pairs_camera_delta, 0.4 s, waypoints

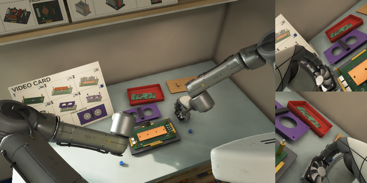R 231 119 1114, 4 70 72, -35 -66 66, 62, tips 12 12 134, 26 90 135, 7 91 135, -11 43 71. L -56 176 945, 3 70 72, 29 68 -68, 58, tips 13 -14 134, 26 -87 135, 7 -91 135, -11 -46 60. Base. Camera 1734, -3 -70 -72

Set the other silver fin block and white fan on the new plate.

R: position x=+1 y=+0 z=+0 rotation rx=+0.1 ry=+0.1 rz=+0.1 grip=-17 thumb thumb_x=+1 thumb_y=+11 thumb_z=-1 index index_x=-1 index_y=-7 index_z=+0 middle middle_x=+0 middle_y=-6 middle_z=-1 ring ring_x=+0 ring_y=+0 ring_z=-2 | L: position x=+72 y=-20 z=+11 rotation rx=+0.1 ry=-1.2 rz=-0.7 grip=-15 thumb thumb_x=+1 thumb_y=-22 thumb_z=-4 index index_x=-2 index_y=+12 index_z=-1 middle middle_x=+0 middle_y=+12 middle_z=-2 ring ring_x=+0 ring_y=+0 ring_z=+0 | base forward=+0 left=+0 turn_left=+0.0
